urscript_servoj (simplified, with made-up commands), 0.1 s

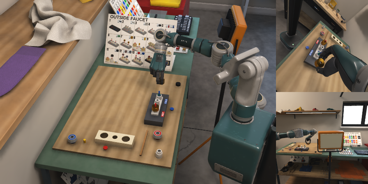R joints 100 53 -104 55 -47 100 75, 552 -348 130, -1 -1 -100, -33 94 -1, 29, tips 15 21 125, 24 65 126, 6 64 125, -10 42 56, -22 42 51. Torso joints 678. Base. Camera -121 940 1152, 42 -67 -60, -85 -53 0
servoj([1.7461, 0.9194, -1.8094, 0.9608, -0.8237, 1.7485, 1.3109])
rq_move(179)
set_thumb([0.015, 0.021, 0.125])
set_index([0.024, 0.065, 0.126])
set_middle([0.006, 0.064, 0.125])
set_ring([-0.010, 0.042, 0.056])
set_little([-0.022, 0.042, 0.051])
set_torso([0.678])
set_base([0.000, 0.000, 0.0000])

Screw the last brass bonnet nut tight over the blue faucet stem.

servoj([1.7478, 0.9040, -1.7993, 1.0603, -0.8354, 1.7703, 1.2740])
rq_move(219)
set_thumb([0.016, 0.031, 0.123])
set_index([0.023, 0.059, 0.124])
set_middle([0.006, 0.060, 0.124])
set_little([-0.021, 0.042, 0.051])
set_base([0.000, 0.000, -0.0003])
